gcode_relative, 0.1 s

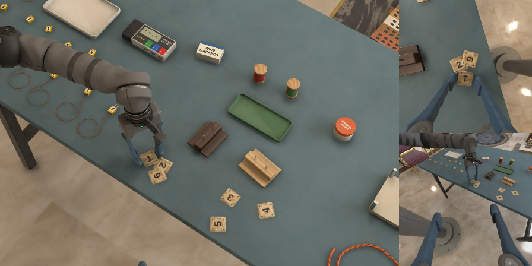R 365 -210 267, 25 70 -67, 96 -29 6, 124. L 565 135 25, 2 -20 -98, -100 -9 0, 47. Camera 366 -640 1575, 20 44 -88, 92 -39 1

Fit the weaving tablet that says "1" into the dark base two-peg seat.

T2 G91 G1 X0.1 Y0.3 Z-1.3
